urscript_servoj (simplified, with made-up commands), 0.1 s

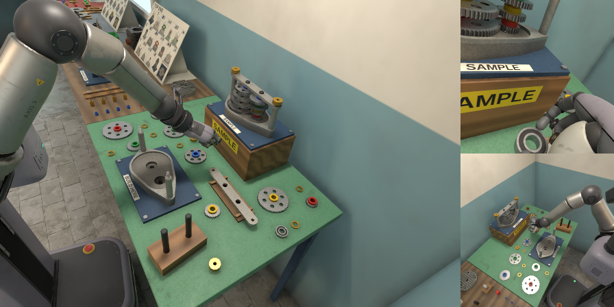R joints 145 -10 24 107 84 28 -20, 549 11 113, 28 34 -90, 76 -65 -1, 18, tips 14 17 91, 14 59 92, 5 38 53, -8 36 47. Torso joints 660. Base. Camera 327 -582 636, 34 66 -67, 92 -38 10
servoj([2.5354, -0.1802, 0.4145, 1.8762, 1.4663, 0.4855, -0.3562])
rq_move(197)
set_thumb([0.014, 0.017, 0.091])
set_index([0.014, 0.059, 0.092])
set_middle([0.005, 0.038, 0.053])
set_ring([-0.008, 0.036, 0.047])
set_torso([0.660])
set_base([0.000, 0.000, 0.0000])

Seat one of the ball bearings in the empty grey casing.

servoj([2.5194, -0.1923, 0.4363, 1.8414, 1.4869, 0.4840, -0.3972])
rq_move(243)
set_thumb([0.014, 0.023, 0.089])
set_index([0.015, 0.051, 0.089])
set_base([-0.002, 0.002, -0.0219])
